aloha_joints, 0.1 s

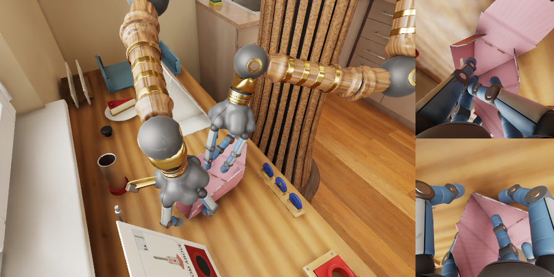R joints 17 65 -95 54 80 -78 -134, 756 -88 54, -18 4 -98, -98 13 18, 73, tips 0 -60 179, 45 0 179, -1 33 190, -45 0 179. L joints 31 30 -84 105 17 -88 36, 614 -70 96, 35 -15 -92, -84 39 -38, 0, tips 0 -29 159, 30 -5 190, -1 -39 191, -32 -3 189. Torso joints 548. Base. Camera 1064 135 646, -64 -34 -69, -44 90 -4
[0.532, 0.529, -1.469, 1.830, 0.298, -1.532, 0.620, 0.00, 0.000, -0.029, 0.159, 0.030, -0.005, 0.190, -0.001, -0.039, 0.191, -0.032, -0.003, 0.189, 0.303, 1.139, -1.654, 0.945, 1.397, -1.369, -2.334, 0.37, 0.000, -0.060, 0.179, 0.045, 0.000, 0.179, -0.001, 0.033, 0.190, -0.045, 0.000, 0.179, 0.548, 0.000, 0.000, 0.000]

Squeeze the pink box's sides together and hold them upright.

[0.498, 0.490, -1.436, 1.852, 0.225, -1.611, 0.754, 0.00, 0.000, -0.030, 0.159, 0.032, -0.005, 0.190, -0.001, -0.035, 0.190, -0.033, -0.003, 0.189, 0.303, 1.138, -1.654, 0.945, 1.397, -1.368, -2.334, 0.37, 0.000, -0.060, 0.179, 0.045, 0.000, 0.179, -0.001, 0.033, 0.189, -0.045, 0.000, 0.179, 0.548, 0.000, 0.000, 0.000]
